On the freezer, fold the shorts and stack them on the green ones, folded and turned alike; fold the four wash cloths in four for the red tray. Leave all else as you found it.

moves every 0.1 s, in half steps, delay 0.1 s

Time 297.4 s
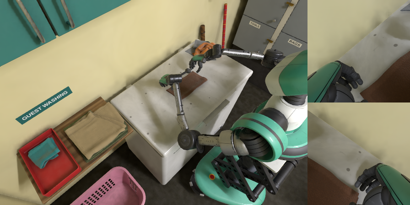C556 R562750491491599490428500570033t515523624i521571625m504571625r487571622l472574609e669713471 L517751455511599504548498412033t514477624i521429625m504430625r487429622l473427610e536729352

R509478502502500501500t500498500i500502500m500502500r500502500 L501494498502514504500t501503500i500497500m500497500r500497500l500497500
R513478503503500503500t500498500i500502500r500501500l500501500 L503494497502516501500m500498500
R517480504i500501500m500501500r500501500 L501494496503516503500t500502500r500498500l500498500
R517482504502500501500i500501500m500501500r500501500l500501500 L501496496502516504500t500502500i500499500m500498500
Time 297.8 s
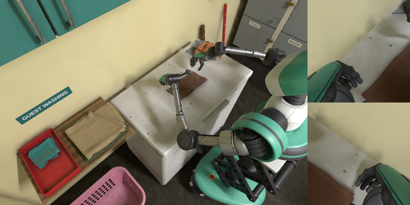C556 R564746491489599492428498570038t515520624i521574625m504573625r487574622l472576609e672712471 L517750455510599504538500407038t515480624i521426625m504426625r487426622l473424610e535728351

R519482506502500501500t500499500m500501500r500501500 L501496496502518504500i500499500
R522480506503500503500t500499500i500501500m500501500r500501500l500501500 L503496497502520504500t500502500i500498500m500498500r500499500l500498500
R527480508 L504496495503522503500
R529480507500500503500t500499500i500501500m500501500r500501500l500502500 L504496493503522503500t500502500i500498500m500499500r500498500
